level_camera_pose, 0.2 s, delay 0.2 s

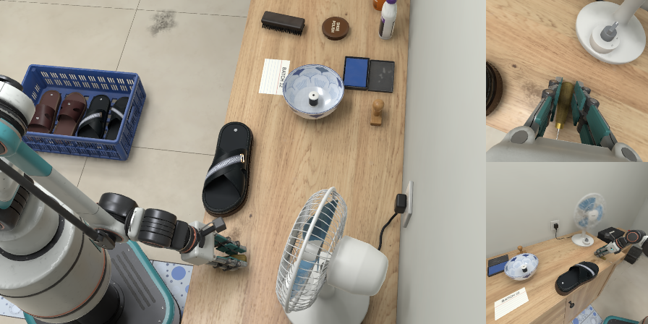R -137 1355 493, 58 82 2, 4 0 -100, 26. Camera 2192, -7 87 49, 100 8 0
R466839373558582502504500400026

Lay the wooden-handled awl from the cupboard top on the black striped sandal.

R466837373557582502504500400016
